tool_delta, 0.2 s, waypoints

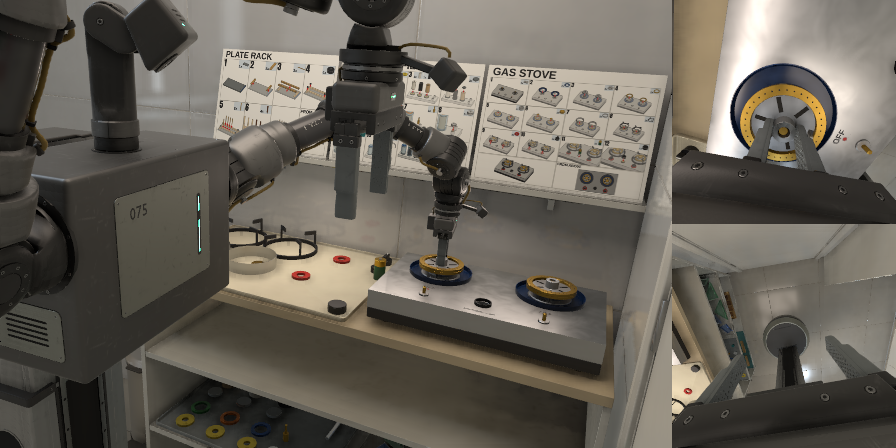R 39 152 597, 0 100 0, -35 0 -94, 110. L 299 503 1345, 0 100 0, -31 0 -95, 30. Base. Camera 631, 2 30 95, 100 -5 0

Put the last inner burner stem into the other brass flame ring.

R500500500 L500500500500500500514 B500500500
